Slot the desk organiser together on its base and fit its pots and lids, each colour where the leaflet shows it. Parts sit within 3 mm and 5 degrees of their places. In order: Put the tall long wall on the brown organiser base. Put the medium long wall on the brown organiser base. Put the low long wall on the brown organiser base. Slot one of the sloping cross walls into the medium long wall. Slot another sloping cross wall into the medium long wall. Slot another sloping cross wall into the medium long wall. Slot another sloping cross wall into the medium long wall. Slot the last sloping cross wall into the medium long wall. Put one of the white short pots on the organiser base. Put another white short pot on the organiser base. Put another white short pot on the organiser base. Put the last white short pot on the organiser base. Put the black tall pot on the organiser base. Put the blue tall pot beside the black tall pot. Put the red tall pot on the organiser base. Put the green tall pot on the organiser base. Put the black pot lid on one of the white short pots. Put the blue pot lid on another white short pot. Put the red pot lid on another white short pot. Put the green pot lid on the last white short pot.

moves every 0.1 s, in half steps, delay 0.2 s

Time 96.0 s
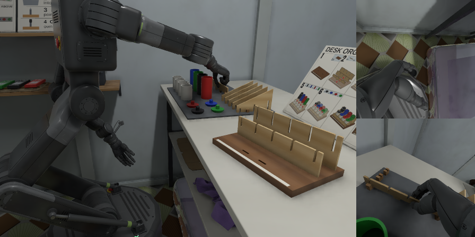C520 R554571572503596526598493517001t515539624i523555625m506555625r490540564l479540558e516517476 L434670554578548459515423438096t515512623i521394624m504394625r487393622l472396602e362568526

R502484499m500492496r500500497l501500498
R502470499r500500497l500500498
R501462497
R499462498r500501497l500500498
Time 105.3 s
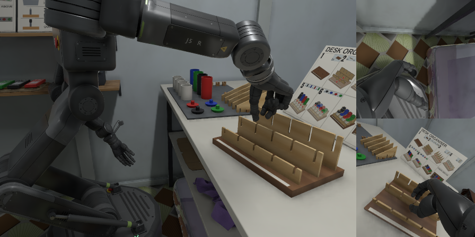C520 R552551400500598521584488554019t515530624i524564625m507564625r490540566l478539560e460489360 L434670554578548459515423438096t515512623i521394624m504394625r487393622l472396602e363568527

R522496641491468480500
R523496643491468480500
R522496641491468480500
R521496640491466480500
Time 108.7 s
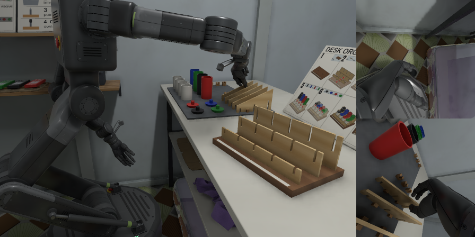C520 R575562533548586517477494597020t515530624i524565625m507564625r490541566l478539560e528504434 L434670554577548459515423438096t515512623i521394624m504394625r487393622l472396602e362568526

R500502500t500505500i500496500m500495500
Rt500504500i500496500m500495500
Rt500504500i500496500m500495500
Rt499504500i500496500m500495500
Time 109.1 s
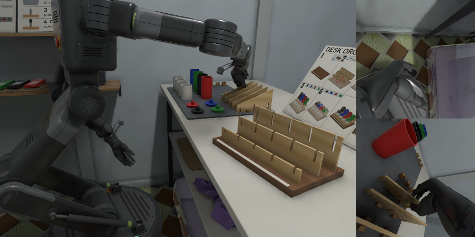C520 R575565533548586517477494597009t516535624i524560625m507558625r490541566l478539560e527506434 L434670554578548459515423438096t515512623i521394624m504394625r487393622l472396602e362568526

Rt499504500i500496500m500495500
Rt500499500i500496500m499500500
Ri500495500m500501499
Rt500506498i499499499m500497498
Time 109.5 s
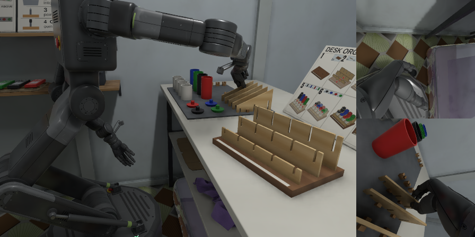C520 R575565533548586517477494597002t515537625i524555625m507554626r490541566l478539560e527506434 L434670554578548459515423438096t515512623i521394624m504394625r487393622l472396602e362568526

Rt501514496i499497499m500493498r500500498l501500498
R500496500t501521493i498495497m499491496r500500497
R498476501t502520493i498492497m499490496l501500497e504482498
R499452503m499490495r500500497
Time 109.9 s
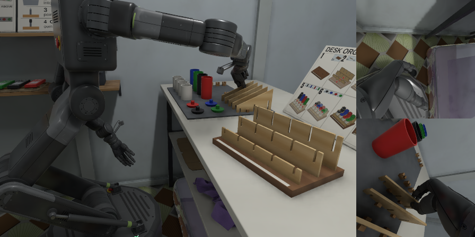C520 R575565533548586517477494597001t515538625i524555626m507554626r490541565l479539559e527506434 L434670554578548459515423438096t515512623i521394624m504394625r487393622l472396602e362568526

R501432502t502518493r500500497l501500497
R500426500
R498422501r500500497l500500498
R498422501l500500498
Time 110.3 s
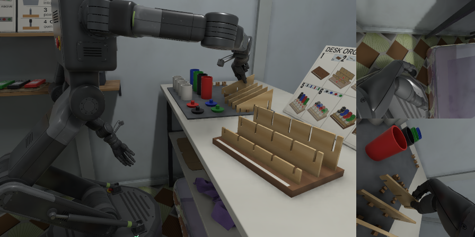C520 R575555533548586517477494597000t515539625i524555625m507554626r490540561l479539556e528502433 L434670554578548459515423438096t515512623i521394624m504394625r487393622l472396602e362568526

R500430500e503464497
R500442500m499490495r499501498l500501498
R500464500
hold
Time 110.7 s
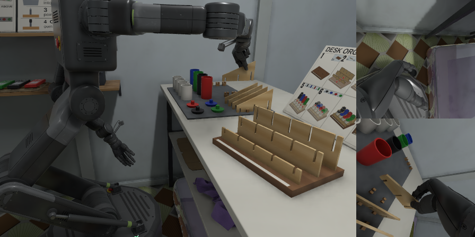C520 R575540533548586517477494597000t515539625i524555625m507554626r491540559l479539553e528495432 L434670554578548459515423438096t515512623i521394624m504394625r487393622l472396602e362568526

Rm498489495r500501498l500501499
hold
hold
R499498503 B499497500
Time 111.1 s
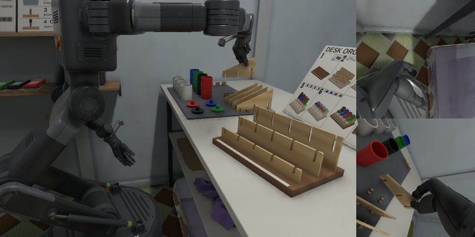C520 R575537533548586517477494597000t515539625i524555625m507553626r490541557l478541552e529493432 L434670554578548459515423438096t515512623i521394624m504394625r487393622l472396602e362568526

Rt501518493r500502499l500501499 B497487500
B493473501
B489460501
B486450501
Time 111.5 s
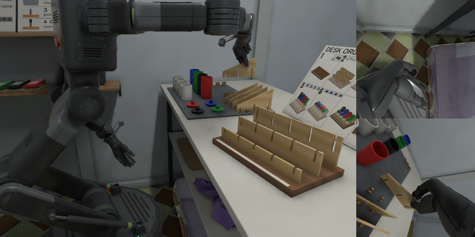C520 R576537531548586516477494597000t515539625i524555625m507553626r490543556l478542551e529493430 L435670552578548459515423438096t515512623i521394624m504394625r487393622l472396602e363568524

B485443500
B485441501
B485443501
B486449501
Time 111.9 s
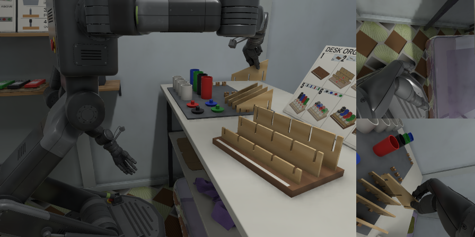C520 R582537508548586517477494597000t515539625i524555625m507553626r490543555l478542550e535493410 L441670529578548459515423438096t515512623i521394624m504394625r487393622l472396602e368568504

B489458501
B492470501
Rt500517494m499489494 B496484500
hold
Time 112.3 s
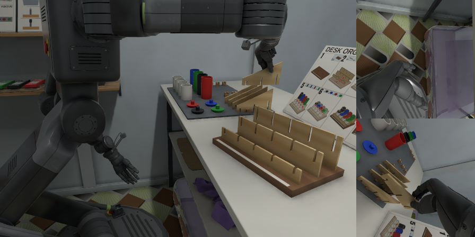C520 R588537488547586517477493597000t515539625i524555625m507553626r490543555l478542550e541493389 L447670509578548460516423438096t515512623i521394624m504394625r487393622l472396602e374568482

hold
hold
hold
hold
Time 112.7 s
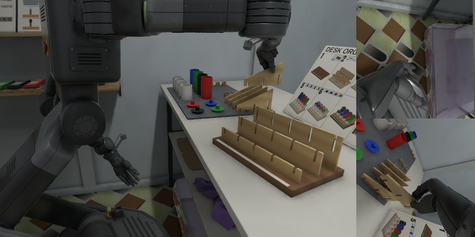C520 R588537487548586517477494597000t515539625i524554625m507553625r490543555l478542550e542493385 L447670507578548460516423438096t515512623i521394624m504394625r487393622l472396602e376568479

hold
hold
hold
R485498476500496500500
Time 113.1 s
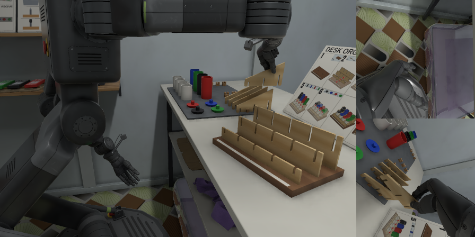C520 R589537486548586517477494597000t515539625i524554625m508553625r490543555l478542550e542493385 L447670507578548460516423438096t515512623i521394624m504394625r487393622l472396602e376568478

R468500449500492500500
R451500415499488498500i499494497
R439500398497486499500
R434500387497484499500e458498383
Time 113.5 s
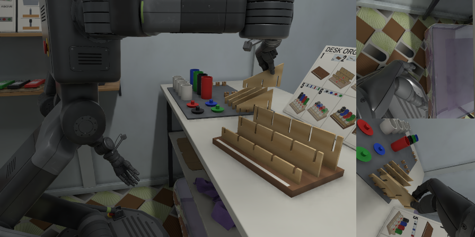C520 R584538480547586518473494596000t515539625i524554625m508553625r490543555l478542550e541493379 L447670507578548460516423438096t515512623i521394624m504394625r487393622l472396602e376568478

R432500388498482501500e449496385
R431502386498482501500e439498387
R431500386498482501500m498488493e431496395
R431502386496484502500
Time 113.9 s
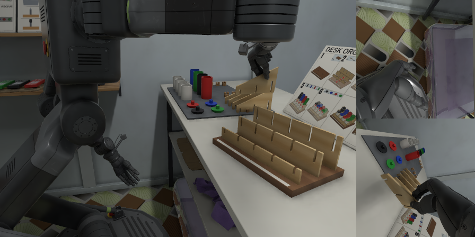C520 R571538457546586523463495593000t515539625i524555625m508553625r490543555l478542550e534493356 L447670507578548460516423438096t515512623i521394624m504394625r487393622l472396602e376568478

R434500392496484500500
R445502411498486501500
R459502433498488501500
R479500463
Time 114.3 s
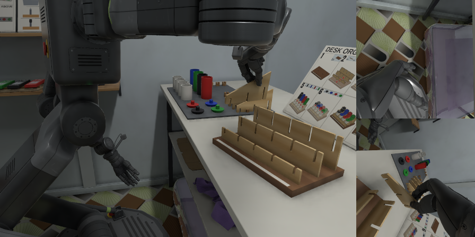C520 R557538434544586526453497588000t516538625i524555625m509552625r490543555l478542550e518493335 L447670507578548460516423438096t515512623i521394624m504394625r487393622l472396602e375568478

hold
hold
hold
hold
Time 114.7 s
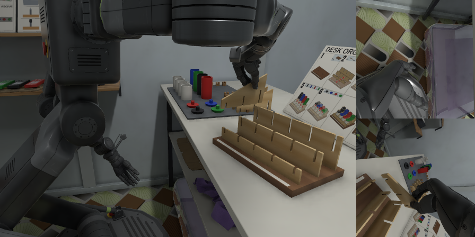C520 R553538427543586528449497586000t516538625i524555625m509552625r490543555l478542550e509493328 L447670507578548460516423438096t515512623i521394624m504394625r487393622l472396602e375568478

hold
Ri499495498m496488493
hold
hold
Rm500490495
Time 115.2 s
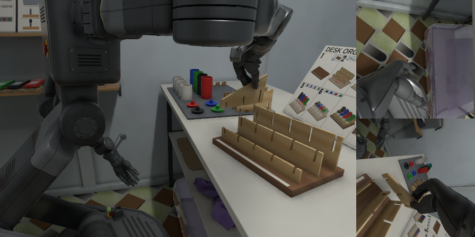C520 R553538427543586528449497586000t516539625i524555625m506552625r490543555l478542550e510493328 L447670507578548460516423438096t515512623i521394624m504394625r487393622l472396602e375568478

R500500504
hold
hold
R502498504491498500500
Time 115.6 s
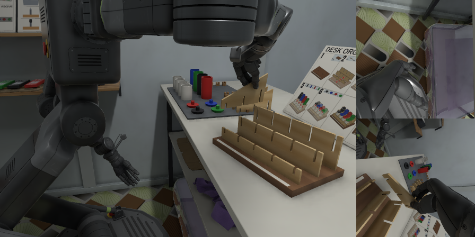C520 R553538427543586528449497586000t515539625i524555625m505552625r490543555l478542550e510493328 L447670507578548460516423438096t515512623i521394624m504394625r487393622l472396602e375568478

R501498506483494497500
R501498508480492496500
R500500509480494496500
hold
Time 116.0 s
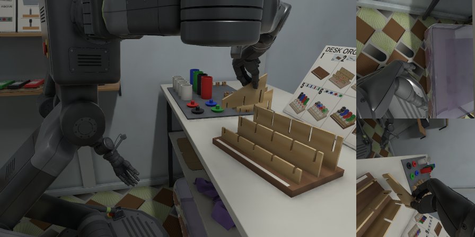C520 R553538427543587523447504585000t515539625i524555625m506552625r490543555l478542550e512493330 L447670507578548460516423438096t515512623i521394624m504394625r487393622l472396602e375568478

hold
hold
R499512503502500499500
R499526503
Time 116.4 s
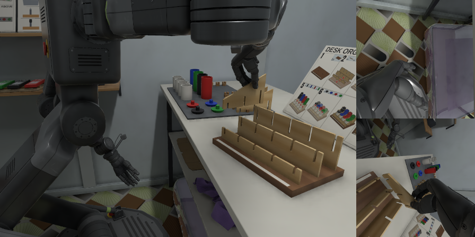C520 R553539428544588517445511583000t515539625i524555625m506552625r490543555l478542550e515493332 L447670507578548460516423438096t515512623i521394624m504394625r487393622l472396602e375568478

R499536503502500499500
R501538502
R500540500
R498536501
